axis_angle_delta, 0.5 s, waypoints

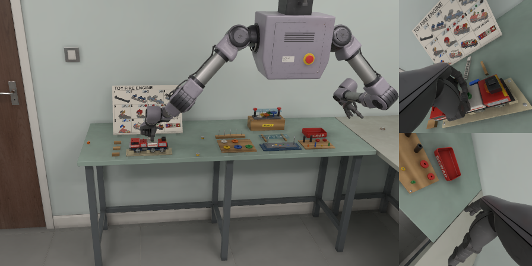R 322 -550 191, -23 -61 -76, 95 2 -30, 96, tips 15 -12 123, 26 105 124, 5 106 125, -16 106 122, -40 102 103. L 346 594 72, 0 0 -100, -97 -24 -1, 0, tips 16 -41 105, 21 -51 107, 5 -44 72, -11 -40 64, -27 -38 58. Base. Camera -1591 605 934, 91 -13 -39, -13 -99 2

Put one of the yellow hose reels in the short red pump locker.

right position: -0.1 -0.1 0.1; rotation: -0.71 0.70 0.09 0.1; thumb: 0.0 0.0 0.0; index: 0.0 0.0 0.0; ring: 0.0 0.0 0.0
left position: -0.1 -0.2 0.6; rotation: 0.38 0.40 0.83 0.1; gripper: 0.2; thumb: 0.0 0.5 0.4; index: 0.1 -0.7 0.3; middle: 0.0 0.0 0.2; ring: 0.0 0.0 0.2; little: 0.0 0.0 0.2
base: 0.0 0.0 0.0
